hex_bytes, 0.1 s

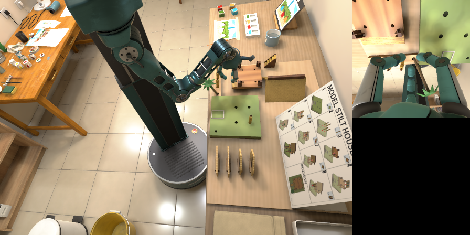R 107 820 721, 0 100 -1, -64 -1 -77, 30, tips 0 -23 152, 20 12 153, -20 12 153. Base. Camera 975, -17 83 53, 98 20 0

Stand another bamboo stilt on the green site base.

70A7518077FC7FD75ACBE800800800800800800800800800800800800
